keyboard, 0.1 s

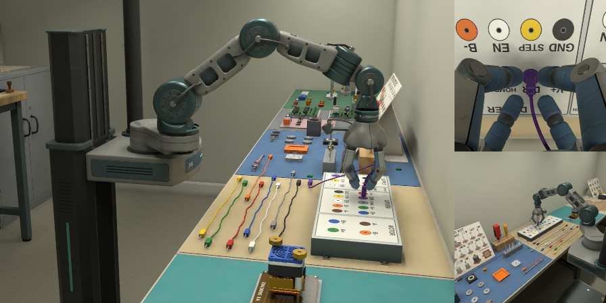R 352 437 1429, 1 100 0, 84 0 54, 31, tips 0 -24 157, 24 0 157, 0 26 158, -25 0 158. Base. Camera 525, 0 24 97, 100 -1 0

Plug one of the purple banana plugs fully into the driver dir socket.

> x1 middle 0 -1 0
